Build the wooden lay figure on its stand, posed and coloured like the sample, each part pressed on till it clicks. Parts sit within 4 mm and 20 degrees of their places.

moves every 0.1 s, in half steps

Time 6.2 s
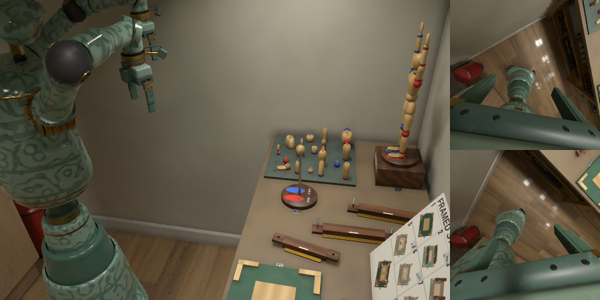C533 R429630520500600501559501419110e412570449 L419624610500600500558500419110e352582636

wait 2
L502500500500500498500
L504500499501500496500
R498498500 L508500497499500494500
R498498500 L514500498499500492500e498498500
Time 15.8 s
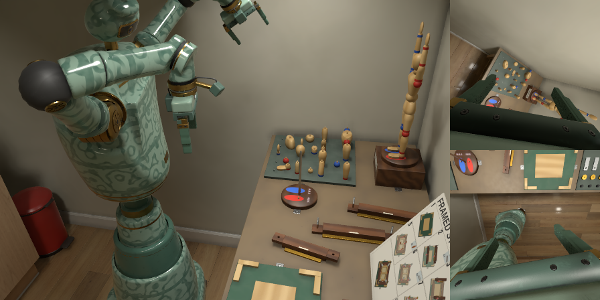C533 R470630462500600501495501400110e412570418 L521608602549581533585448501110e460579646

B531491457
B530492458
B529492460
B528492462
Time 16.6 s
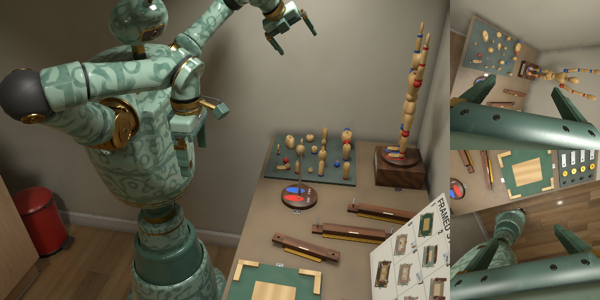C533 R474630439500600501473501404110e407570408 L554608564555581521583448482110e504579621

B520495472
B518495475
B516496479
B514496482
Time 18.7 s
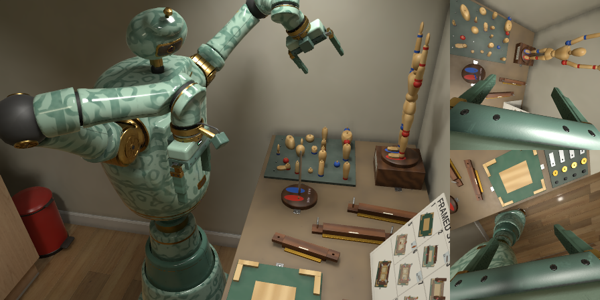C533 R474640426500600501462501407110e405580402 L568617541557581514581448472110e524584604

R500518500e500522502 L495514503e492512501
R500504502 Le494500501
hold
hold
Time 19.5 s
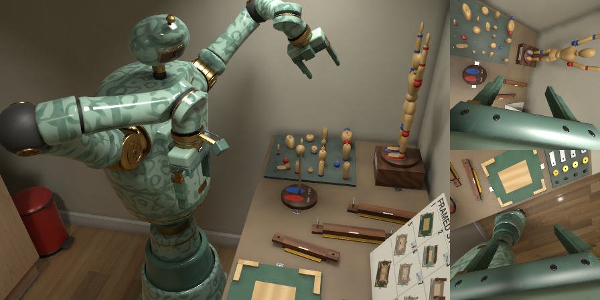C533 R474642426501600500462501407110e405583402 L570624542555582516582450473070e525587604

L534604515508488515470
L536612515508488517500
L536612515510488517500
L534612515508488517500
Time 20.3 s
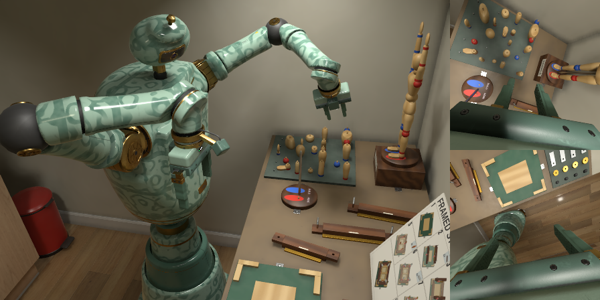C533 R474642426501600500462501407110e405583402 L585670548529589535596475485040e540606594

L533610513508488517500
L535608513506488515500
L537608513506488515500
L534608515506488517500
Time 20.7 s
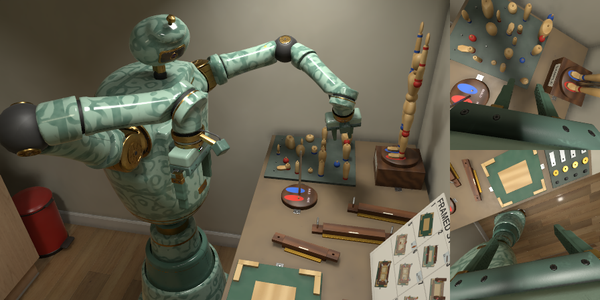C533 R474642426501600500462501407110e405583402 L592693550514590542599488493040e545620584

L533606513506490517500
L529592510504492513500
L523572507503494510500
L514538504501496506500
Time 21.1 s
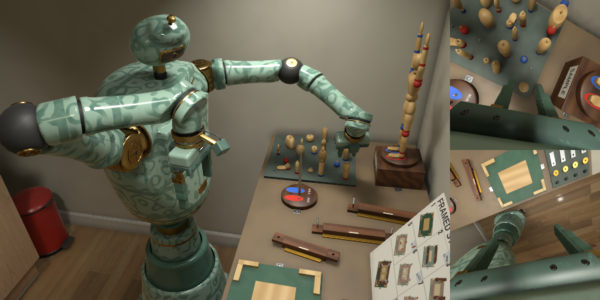C533 R474642426500600500462501407110e405583402 L597711552502589545600498499040e547635572

L506512501
hold
hold
hold
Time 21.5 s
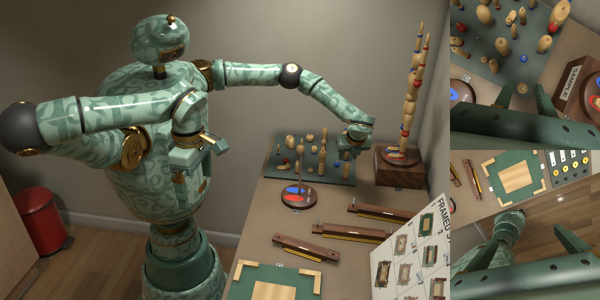C533 R474642426501600500462501407110e405583402 L599714553500589546600500500040e547637570

hold
hold
L500496500
hold
hold
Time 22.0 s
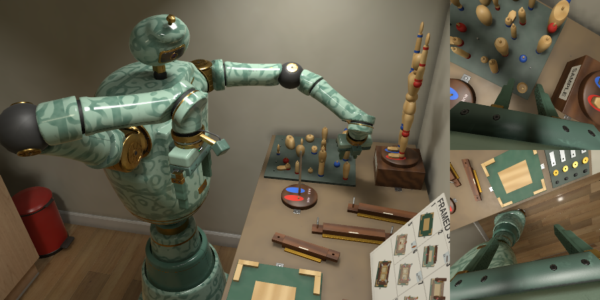C533 R474642426500600500462501407110e405583402 L599714553500589545600500500040e547636570

hold
L498518498
L496536497500500498500
L496548497
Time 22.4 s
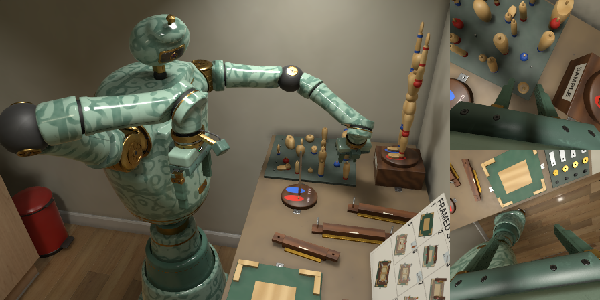C533 R474642426500600500462501407110e405583402 L598719552501589546600500500040e547639569

L498550500
L500544500
L500532502
L500516500
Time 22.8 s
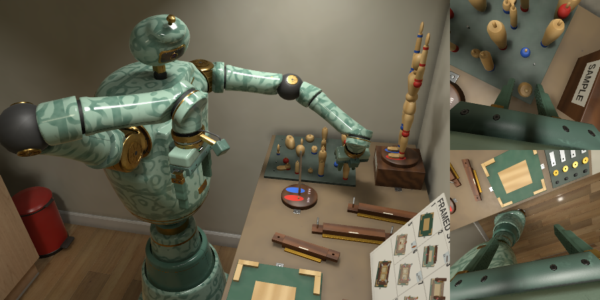C533 R474642426500600500462501407110e405583402 L598727552500589546600500500040e546645567

hold
L498500500
hold
hold
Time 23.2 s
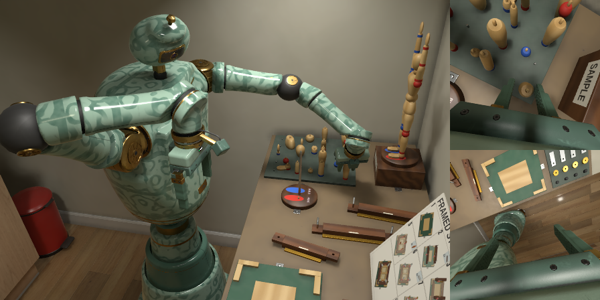C533 R474642426500600500462501407110e405583402 L598727552501589546600499500040e546646566

L500498500500500500460
hold
L500500500
hold
L498496502
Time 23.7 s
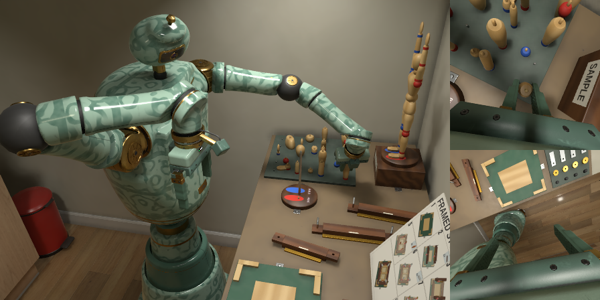C533 R474642426500600500462501407110e405583402 L598727552501589546600499500024e546646566

L494476503
L487452508
L465432517
L442424528
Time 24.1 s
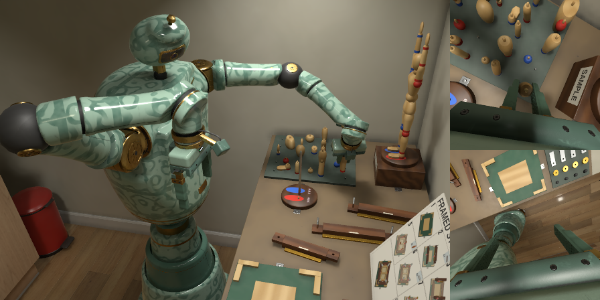C533 R474642426500600501462501407110e405583402 L594717555502589545600499499023e547638574

L424428536
L413438542
L407452544502496502500
L401468547e472474585
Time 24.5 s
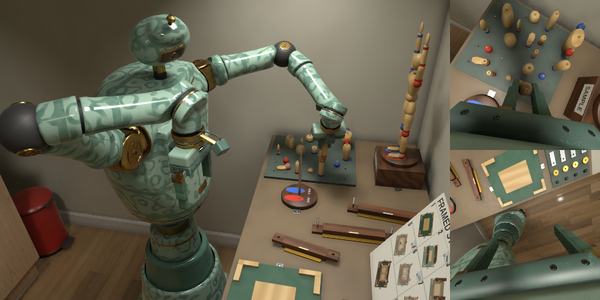C533 R474642426500600501462501407110e405583402 L576706563501589546600498500023e544625593

L397490546
L395510544500496502500
L400532539
L407548531502496502500
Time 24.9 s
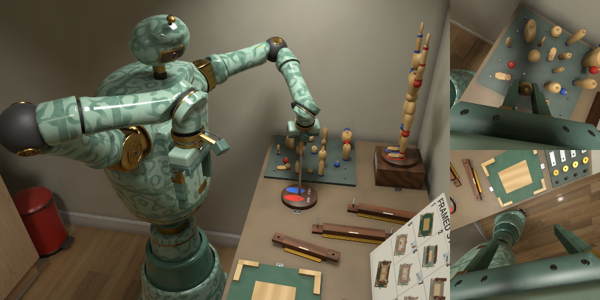C533 R474642426500600501462501407110e405583402 L556709572500589546600499502023e538625608

L426554522
L447548515
L471530508
hold
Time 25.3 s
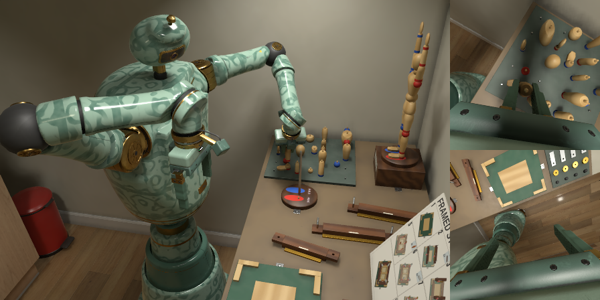C533 R474642426500600500462501407110e405583402 L546717575499589546600499503023e537631611

hold
L500498500
L500500500
L502508502500500502500
L501516504499500504500
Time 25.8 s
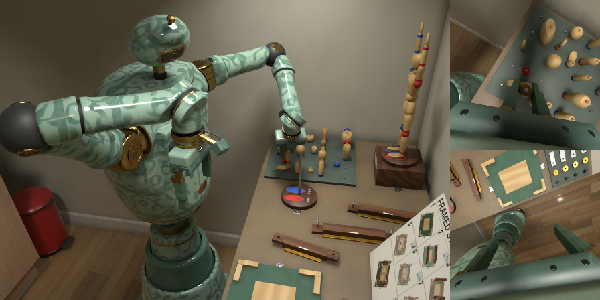C533 R474642426500600500462501407110e405583402 L546718575499589546600500503023e537631611

L501520504
L500518502
L500516500
L500516500
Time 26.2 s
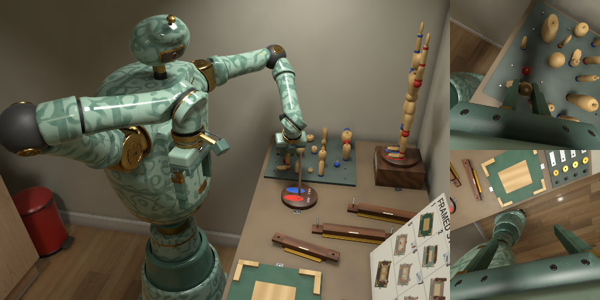C533 R474642426500600500462501407110e405583402 L547722575498589546600501503023e537633610

L500514500
L500514500
L500514502
hold
hold
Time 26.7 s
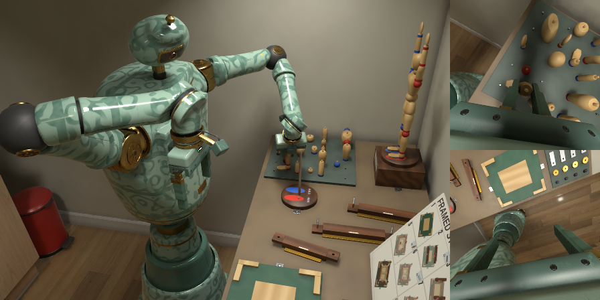C533 R474642426501600501462501407110e405583402 L547722575498589546600501503024e538634609

L499488504
L498460502
L493424489
L485406474
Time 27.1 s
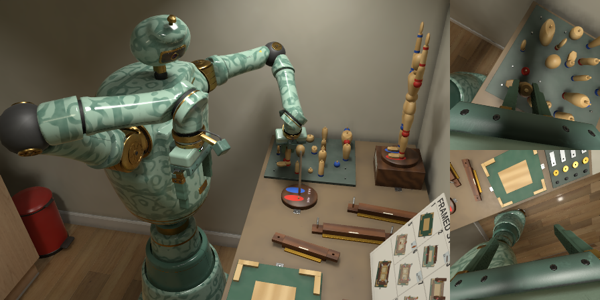C533 R474642426500600500462501407110e405583402 L546715574498589545600501503024e536630611

L475410450
L465426429502502500500
L461446414502510500500
L465462404500522500500
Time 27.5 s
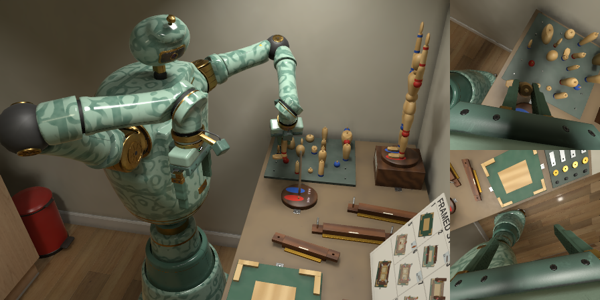C533 R474642426500600500462501407110e405583402 L541700564499589546600500501024e540622603

L474484397498530500500
L485506393498534500500
L497530393498528500500
L510546398498520500500
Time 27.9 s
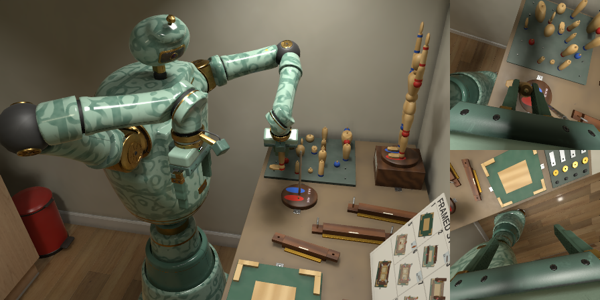C533 R474642426500600500462500407110e405583402 L537700540510589545598500479024e546622580

L524558414498512500500
L538566433
L546562460
L545550482
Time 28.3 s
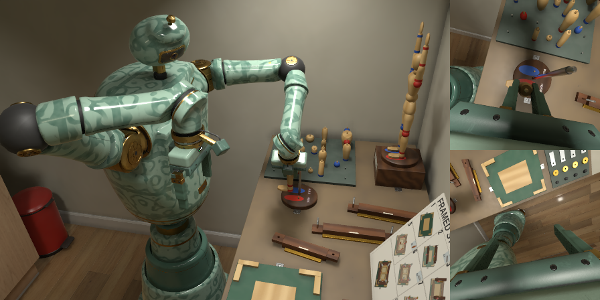C533 R474642426500600500462501407110e405583402 L543712526512589544597500474024e547630566

L531528496
L512510500
hold
hold
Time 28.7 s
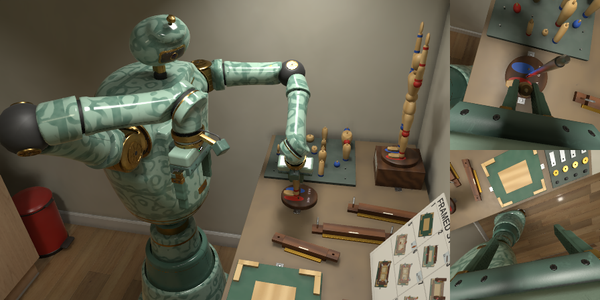C533 R474642426501600500462501407110e405583402 L547716525512589544596500474024e547632565

hold
hold
L507506505
L515510508500502502500
L517512506
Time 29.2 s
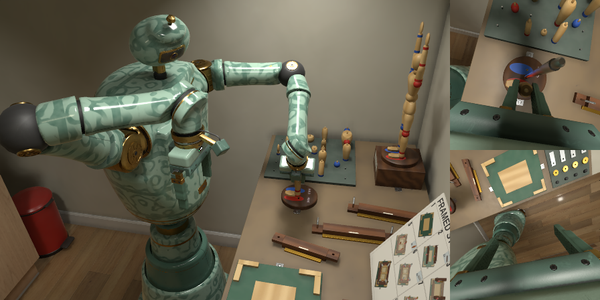C533 R474642426500600500462501407110e405583402 L549717526512589544596501473024e547633566

L512510504
L504512503
L500514502
L498516500
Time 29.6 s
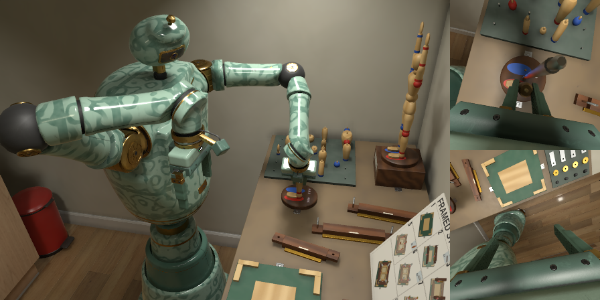C533 R474642426501600500462501407110e405583402 L550720526512589543596501473024e547635566

L500516500
L500514500498500500500
L500514500
L500510500
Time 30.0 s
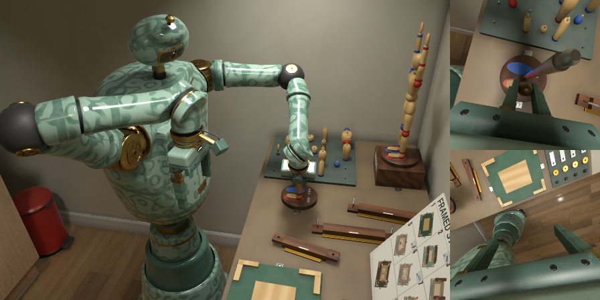C533 R474642426501600500462501407110e405583402 L550721526512589543596500473024e547636565

L500504500
L500502502
hold
hold
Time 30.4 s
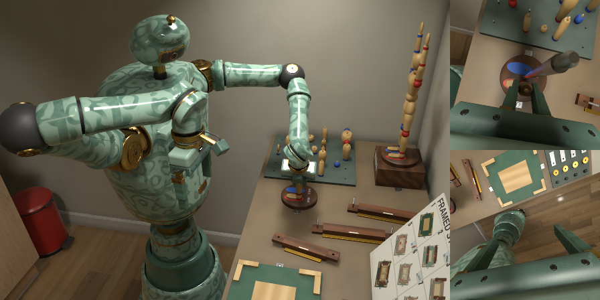C533 R474642426500600500462501407110e405583402 L550721526512590543596500473024e547636566

L500502500
R500500498500502500500 L500500500
hold
hold
hold
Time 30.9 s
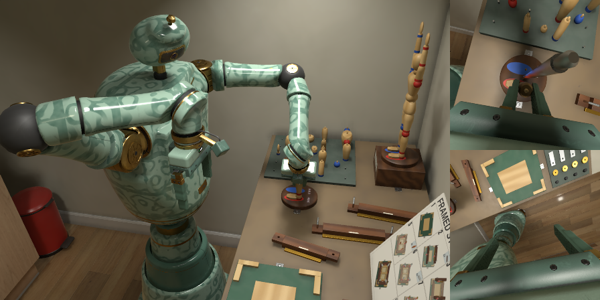C533 R474642425500600501461501408110e405583402 L550721526512590543596501473024e547636566

L500500500500500500516
hold
hold
hold
L500496502
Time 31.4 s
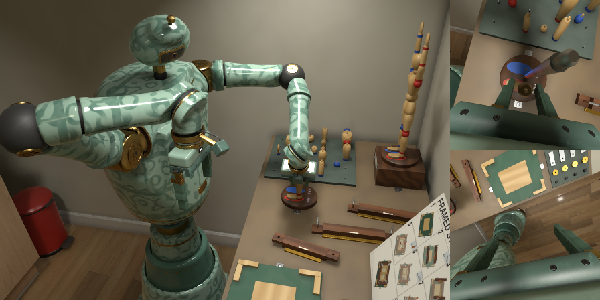C533 R474642425500600501461501408110e405583402 L550721526512590543596501473040e547636566

L500476502
L500448500
L501420506
L503402519
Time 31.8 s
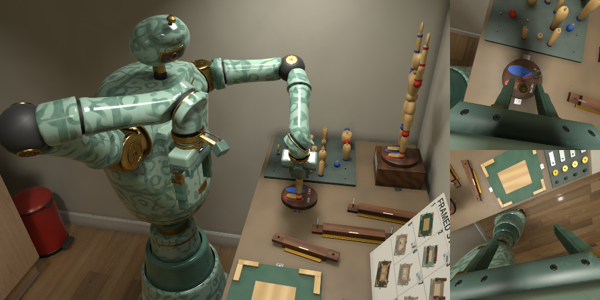C533 R474642425500600501461501408110e405583402 L550712527512590543596500473040e547629568

L507396533
L510398542
L516414557
L522436572
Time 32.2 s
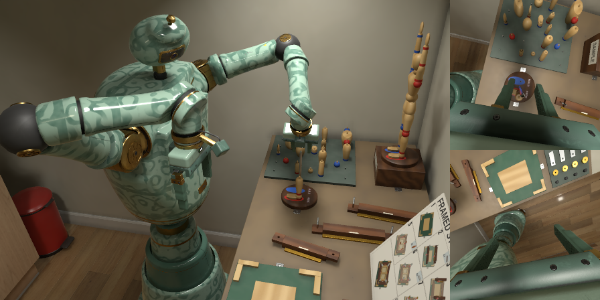C533 R474642425500600501461501408110e405583402 L553690537512590543596500473040e545615579

L530462589502498500500
R500498502 L536484602502494500500
L537502610502484500500
L537516610500476500500
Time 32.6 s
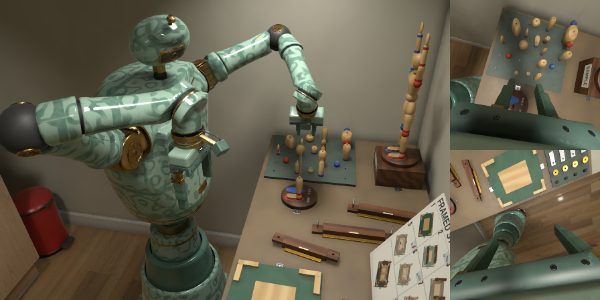C533 R474642425500600501461501408110e405583402 L561687558508590543598501480040e540611597

L539526608500470500500
L542530605502468498500e477536565
L544534603502466498500e480546556
L545538601502466498500
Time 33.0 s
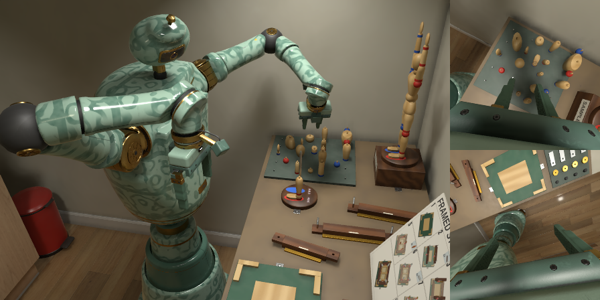C533 R474642425501600501461501408110e405583402 L569694579498590544600501503040e535618612

L548542602502468498500
L551544598502468498500
L552544594502468498500
L554546594502468498500
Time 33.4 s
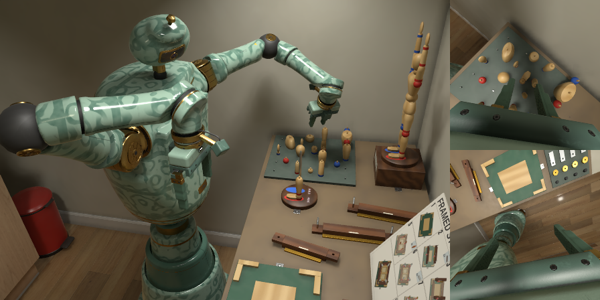C533 R474642425501600501461501408110e405583402 L580703599488589543597501526040e533624616

L554546592502468498500
L554548588500468498500
L550544578500472498500
L542536562502478498500
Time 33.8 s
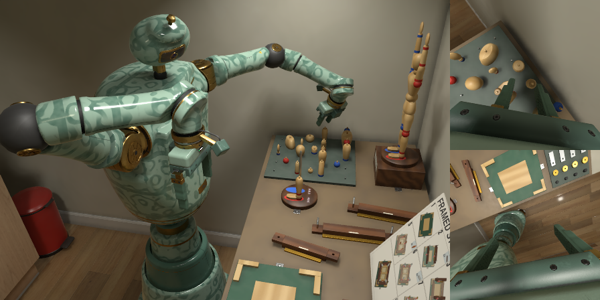C533 R474642425501600500461501408110e405583402 L590712616479589540589501546040e537632611

L525522538502488498500
L510508514500496498500
hold
hold
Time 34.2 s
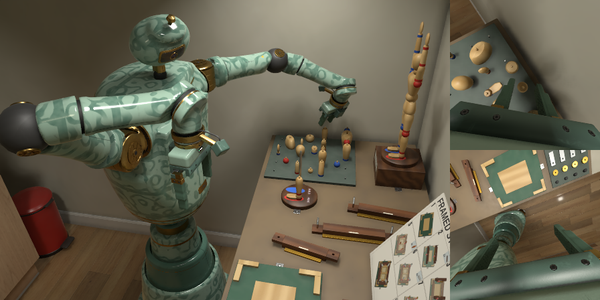C533 R474642425501600500461501408110e405583402 L592714619478589539587500549040e538636607

hold
hold
L500518500
L498536498502498500500
L498550498
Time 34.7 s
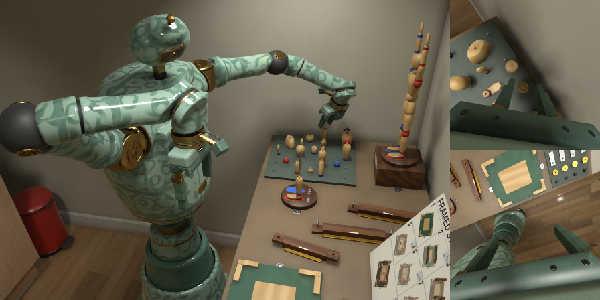C533 R474642425500600500461501408110e405583402 L592717619477589540587500549040e539638606

L500552500
L500546502
L500532502
L500516500
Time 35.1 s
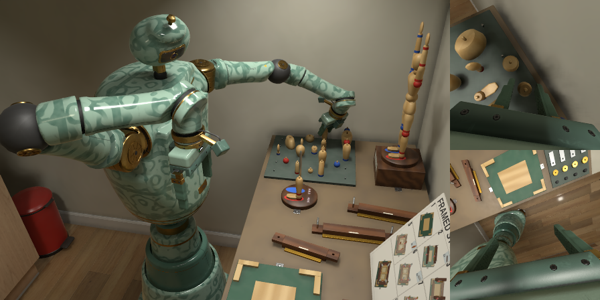C533 R474642425500600500461501408110e405583402 L592727619477589540587500550040e540645602

L498506500
hold
hold
L500498500500500498460
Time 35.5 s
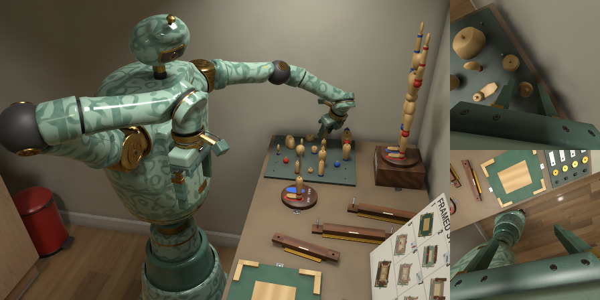C533 R474642425500600500461501408110e405583402 L592728619477589540587500550040e540646602

hold
L500498500500500500500
hold
L498496500
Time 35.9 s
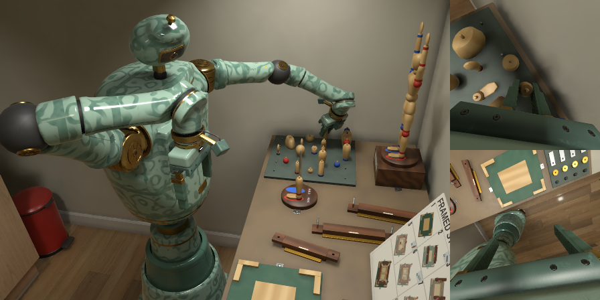C533 R474642425500600500461501408110e405583402 L592727619478589540587499550023e540645602

L496480497500494500500
L493460495500484500500
L478450483500474500500
L462454470500466500500
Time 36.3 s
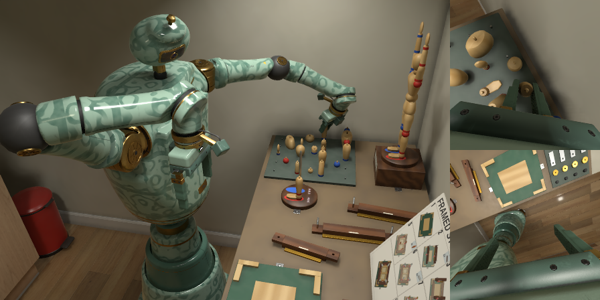C533 R474642425500600500461501408110e405583402 L591721617474589538581499558023e539641605

L451466463500462502500
L448480454500460502500
L453494445500460502500
L462502438500460500500
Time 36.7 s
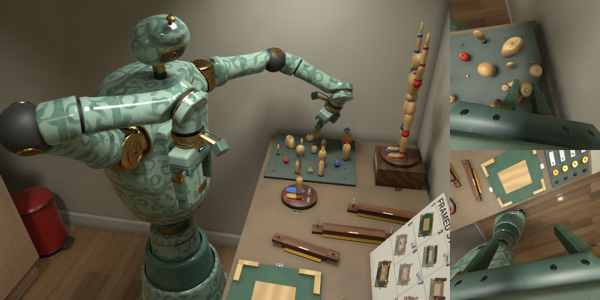C533 R474642425500600500461501408110e405583402 L581716608465589530563499578023e537636610

L476506442498464500500
L486508454498472500500
L494506473
L499502490500496500500
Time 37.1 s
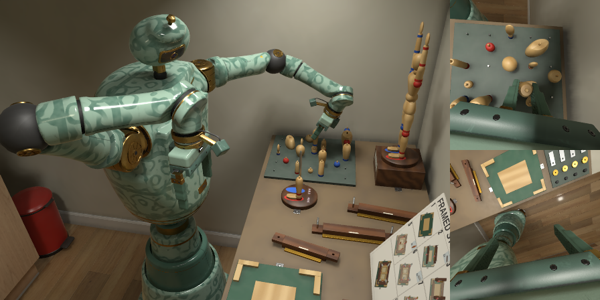C533 R474642425500600500461501408110e405583402 L577718599460589522546499589023e537637609

hold
hold
L489516507501500504500
L481534509503500506500
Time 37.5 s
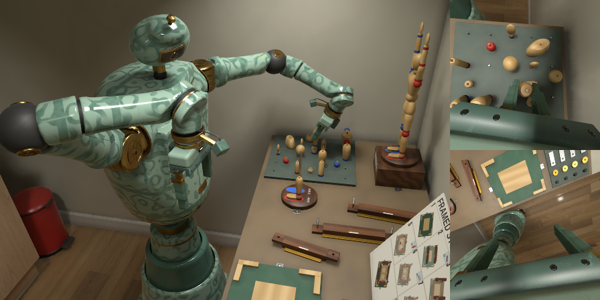C533 R474642425500600500461501408110e405583402 L577719599459589522546499589023e538638609

L481538509503500505500
L487534508504500503500
L493540507
L501540506
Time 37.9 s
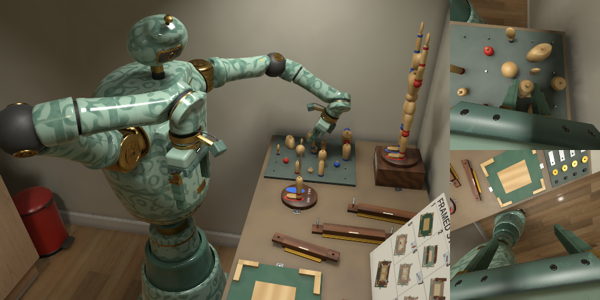C533 R473642425501600501461501408110e405583402 L573723599456587524545498589024e538641607

L505538505
L503528505
L498514502
L498508500
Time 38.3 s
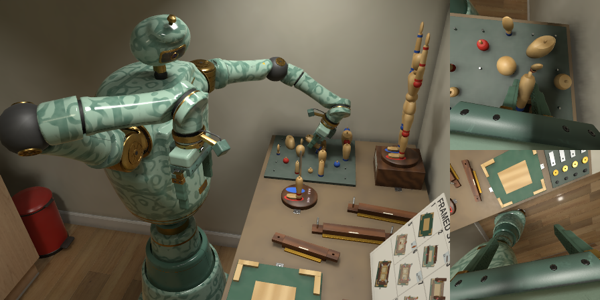C533 R474642425500600500461501408110e405583402 L574729600457587524546499589023e538644606

hold
hold
hold
hold
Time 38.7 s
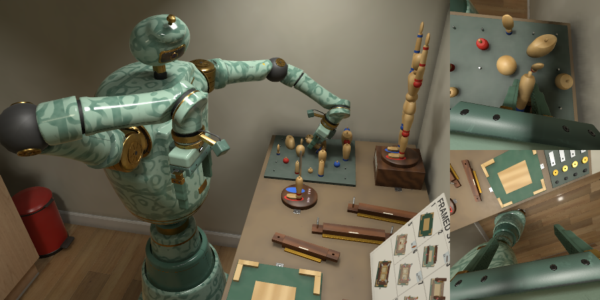C533 R474642425500600500461501408110e405583402 L574730600457587524546499589023e538644606

L498500500
hold
L500502500
L500504502
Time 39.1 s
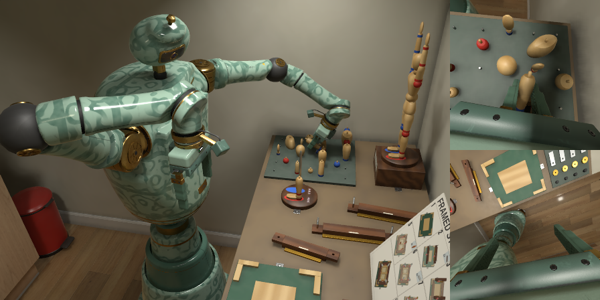C533 R474642425500600500461501408110e405583402 L574730600457587524546499589023e538644606

L498506502
hold
L500502500
hold
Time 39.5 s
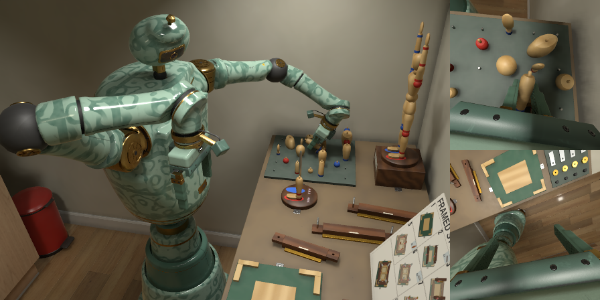C533 R474642425500600500461501408110e405583402 L574730600457587524546499589023e538645606

hold
hold
hold
hold
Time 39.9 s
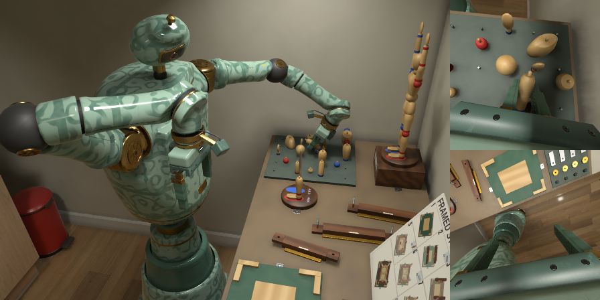C533 R474642425500600500461501408110e405583402 L574731600457587524546499589023e538645605

L500502500
L500504500
L498504500
hold
